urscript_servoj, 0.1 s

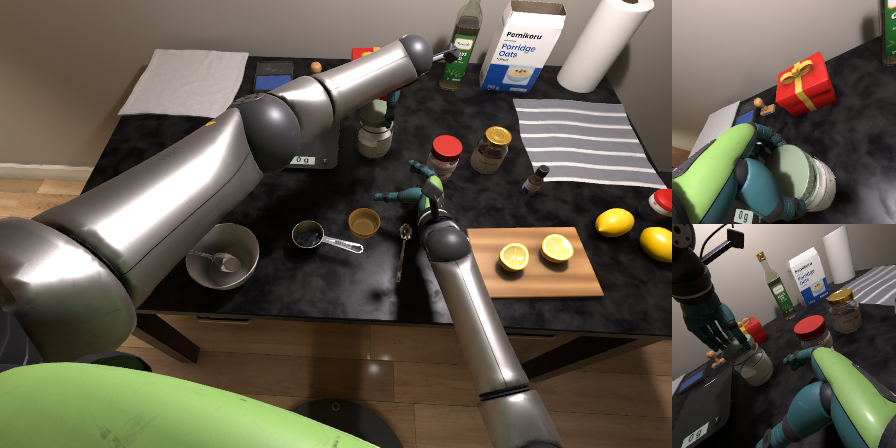R joints 17 1 -34 78 -4 -23 88, 615 86 79, 34 83 -45, 92 -38 0, 96, tips 15 -12 123, 23 106 124, 6 106 125, -10 40 66, -22 39 60. L joints 69 4 -68 29 27 -71 77, 768 181 119, -1 0 -100, -71 -71 1, 73, tips 15 -5 125, 21 -91 126, 4 -93 125, -13 -88 122, -27 -89 109. Camera 114 26 687, 49 20 -85, 37 -93 0
servoj([0.3037, 0.0124, -0.5960, 1.3563, -0.0623, -0.4075, 1.5376]) # right
rq_move(0) # right
set_thumb([0.015, -0.012, 0.123]) # right
set_index([0.023, 0.106, 0.124]) # right
set_middle([0.006, 0.106, 0.125]) # right
set_ring([-0.010, 0.040, 0.066]) # right
set_little([-0.022, 0.039, 0.060]) # right
servoj([1.2096, 0.0696, -1.1896, 0.5106, 0.4654, -1.2321, 1.3483]) # left
rq_move(62) # left
set_thumb([0.015, -0.005, 0.125]) # left
set_index([0.021, -0.091, 0.126]) # left
set_middle([0.004, -0.093, 0.125]) # left
set_ring([-0.013, -0.088, 0.122]) # left
set_little([-0.027, -0.089, 0.109]) # left

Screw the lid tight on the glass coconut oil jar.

servoj([0.3045, 0.0125, -0.5963, 1.3551, -0.0615, -0.4071, 1.5375]) # right
set_middle([0.005, 0.106, 0.125]) # right
set_little([-0.021, 0.038, 0.060]) # right
servoj([1.2060, 0.0600, -1.1897, 0.4887, 0.4623, -1.2158, 1.3474]) # left
rq_move(101) # left
set_thumb([0.015, -0.050, 0.116]) # left
set_index([0.020, -0.066, 0.124]) # left
set_middle([0.004, -0.078, 0.123]) # left
set_ring([-0.012, -0.081, 0.122]) # left
